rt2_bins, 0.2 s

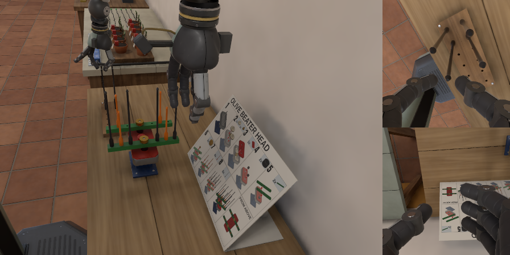R 504 -355 478, -1 1 -100, 0 100 1, 34, tips 0 -26 145, 23 25 147, 0 26 147, -23 25 147. L 362 384 233, -8 4 -100, 84 -53 -9, 20, tips 0 20 145, 23 -101 131, 0 -18 147, -23 -99 132. Base. Camera 356 -762 746, 29 76 -59, 95 -30 8

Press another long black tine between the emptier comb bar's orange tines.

0 128 128 128 128 128 128 186 128 128 128 128 128 128 128 128 128 128 128 128 128 129 99 129 129 128 215 128 128 128 128 128 128 128 128 128 128 128 128 128 128 128
